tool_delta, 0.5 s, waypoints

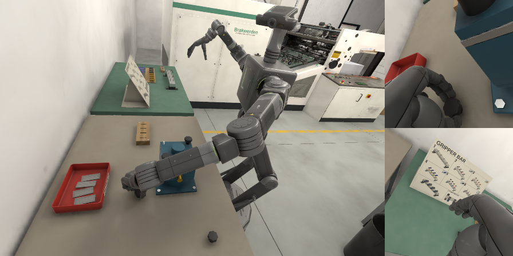R 71 275 1329, 0 100 0, -100 0 2, 96, tips 15 -12 123, 21 106 124, 4 106 125, -13 107 122, -28 104 102. L -126 612 461, 0 100 0, 64 0 -77, 29, tips 15 -24 125, 23 -68 126, 6 -69 125, -10 -40 66, -21 -39 60. Base. Camera 641, 7 54 84, 99 -13 0

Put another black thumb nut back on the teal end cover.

R500500500 L499500495500500500480t501481494i499511497m500509497r500500498l501500498 B500500500
